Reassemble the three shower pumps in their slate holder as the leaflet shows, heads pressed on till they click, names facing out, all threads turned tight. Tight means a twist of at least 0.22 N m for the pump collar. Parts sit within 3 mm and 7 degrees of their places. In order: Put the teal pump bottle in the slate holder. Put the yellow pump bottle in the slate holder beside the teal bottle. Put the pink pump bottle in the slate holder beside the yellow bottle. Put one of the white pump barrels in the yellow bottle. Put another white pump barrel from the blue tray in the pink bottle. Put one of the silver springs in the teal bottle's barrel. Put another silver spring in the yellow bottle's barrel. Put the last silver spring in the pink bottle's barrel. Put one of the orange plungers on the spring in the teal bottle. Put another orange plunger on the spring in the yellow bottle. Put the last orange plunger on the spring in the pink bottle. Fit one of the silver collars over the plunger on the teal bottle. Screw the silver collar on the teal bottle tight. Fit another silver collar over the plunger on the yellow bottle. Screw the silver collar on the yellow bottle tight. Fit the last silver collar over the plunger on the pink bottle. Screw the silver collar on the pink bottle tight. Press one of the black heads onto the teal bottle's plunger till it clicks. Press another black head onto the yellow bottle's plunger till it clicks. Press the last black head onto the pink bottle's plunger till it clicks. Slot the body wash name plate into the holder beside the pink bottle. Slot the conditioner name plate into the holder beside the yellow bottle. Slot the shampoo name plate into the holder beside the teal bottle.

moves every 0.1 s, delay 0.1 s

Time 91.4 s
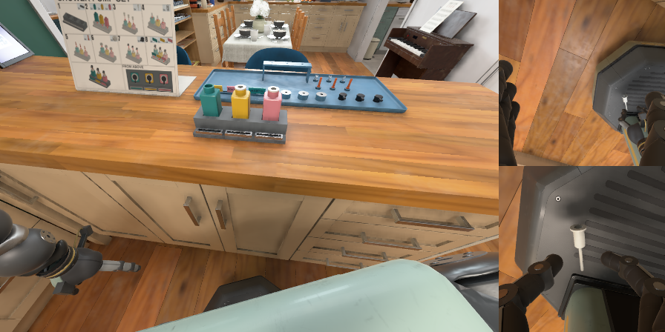C548 R463716226504600503581495559038t500471645i523602630m500527647r477603629e536638258 L395641274500600499598501522126t500576645i523426647m500426647r477426647e351549221

R500515500e502521495 L501514500e500520498
R501511500e501515497 L501510500e500515498
R501508500e499509499 L501507499e500510498
R500504500e499504500 L501504499
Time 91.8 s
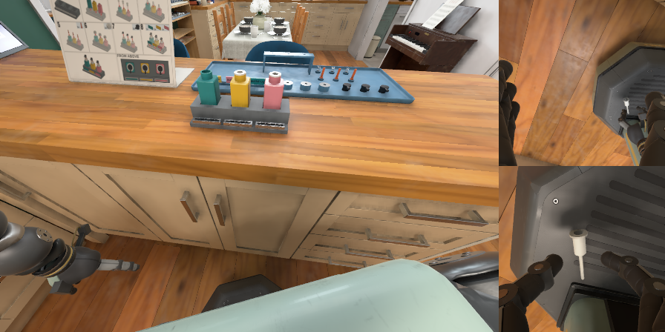C548 R463714226504600503581496559038t500471645i523602630m500527647r477603629e537639256 L395639274500600499598501522126t500576645i523426647m500426647r477426647e351550221

R500502499500500500500e499501500
hold
hold
hold
R500504500
